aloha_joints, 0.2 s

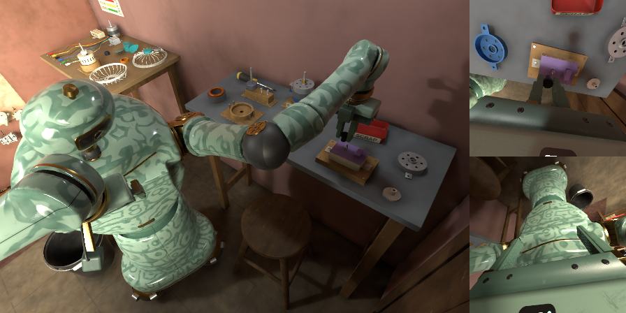R joints 147 11 -80 90 -72 130 -133, 367 3 202, -52 0 -86, -1 -100 0, 110. L joints 139 7 76 91 24 123 -37, 412 593 107, 1 1 -100, 95 31 1, 18. Torso joints 73. Base. Camera 738 112 610, -62 28 -73, 50 86 -10
[2.425, 0.130, 1.330, 1.580, 0.418, 2.145, -0.648, 0.17, 2.570, 0.187, -1.402, 1.574, -1.265, 2.275, -2.316, 1.00, 0.073, 0.000, 0.000, 0.000]

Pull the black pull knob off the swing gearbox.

[2.395, 0.065, 1.335, 1.779, 0.451, 2.073, -0.726, 0.00, 2.570, 0.187, -1.402, 1.574, -1.265, 2.275, -2.316, 1.00, 0.073, 0.000, 0.000, -0.001]
